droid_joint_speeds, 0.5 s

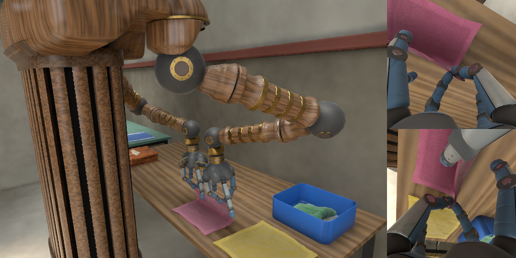R joints 33 72 -123 129 50 -82 133, 411 -59 107, 10 -5 -99, 88 -46 11, 0, tips 0 -7 176, 115 0 177, 0 13 176, -115 0 177. L joints 52 69 -122 130 50 -80 61, 426 132 106, 4 -2 -100, -90 44 -5, 0, tips 0 12 177, 116 0 177, 0 -8 175, -115 0 177. Torso joints 459. Base. Camera -314 -770 649, 62 76 -22, 77 -64 -4

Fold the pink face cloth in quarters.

[-0.16, -0.15, -0.18, 0.12, -0.32, -0.25, 0.35, 1.00, 0.000, 0.000, 0.000, 0.000, 0.000, 0.000, 0.000, 0.000, 0.000, 0.000, 0.000, 0.000, 0.22, -0.06, -0.39, 0.26, -0.62, 0.08, 0.18, 1.00, 0.000, 0.000, 0.000, 0.000, 0.000, 0.000, 0.000, 0.000, 0.000, 0.000, 0.000, 0.000, 0.000, 0.000, 0.000, 0.000]
